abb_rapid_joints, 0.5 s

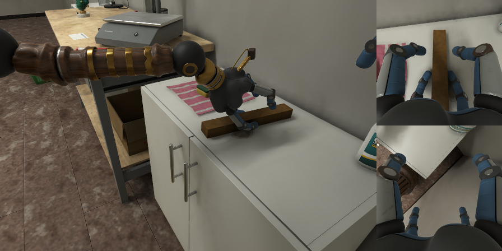R joints 39 56 -60 86 51 -111 122, 765 -278 295, 1 2 -100, -3 -100 -2, 195, tips 0 -110 179, 109 0 179, 0 109 179, -109 0 179. L joints 28 18 -54 80 -3 -43 157, 836 94 50, 75 -12 -65, 34 -77 54, 85, tips 0 57 179, 57 0 179, 0 -47 183, -47 0 183. Torso joints 509. Camera 354 -333 414, 41 71 -57, 86 -50 0
T_ROB_R: MoveAbsJ [38.8,55.5,-60.1,86.5,50.7,-110.7,122.0], vmax, fine, tool0;
T_ROB_R: g_MoveTo 195.4;
T_ROB_R: Set_thumb [0.0,-109.6,178.9];
T_ROB_R: Set_index [109.4,0.0,179.0];
T_ROB_R: Set_middle [0.0,109.4,179.0];
T_ROB_R: Set_ring [-109.4,0.0,179.0];
T_ROB_L: MoveAbsJ [28.4,17.8,-53.7,80.3,-2.8,-43.4,157.2], vmax, fine, tool0;
T_ROB_L: g_MoveTo 84.7;
T_ROB_L: Set_thumb [0.0,56.9,179.3];
T_ROB_L: Set_index [56.8,0.0,179.0];
T_ROB_L: Set_middle [0.0,-47.4,182.6];
T_ROB_L: Set_ring [-47.4,0.2,182.6];
Set_torso [508.9];

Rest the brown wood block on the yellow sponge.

T_ROB_L: g_MoveTo 62.0;
T_ROB_L: Set_thumb [0.0,57.2,179.3];
T_ROB_L: Set_index [56.6,0.0,179.2];
T_ROB_L: Set_middle [0.1,-31.9,181.5];
T_ROB_L: Set_ring [-33.6,-0.7,182.6];
